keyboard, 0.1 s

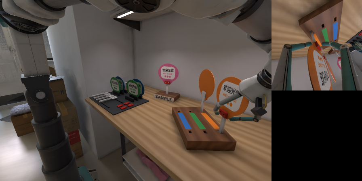R 348 252 447, 0 79 62, -50 -53 68, 43, tips 0 -28 200, 25 14 200, -24 14 200. Base. Camera 1209, -1 31 95, 100 4 0

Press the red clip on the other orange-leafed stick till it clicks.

> x10 thumb 0 3 0 index -3 -1 0 middle 3 -1 0
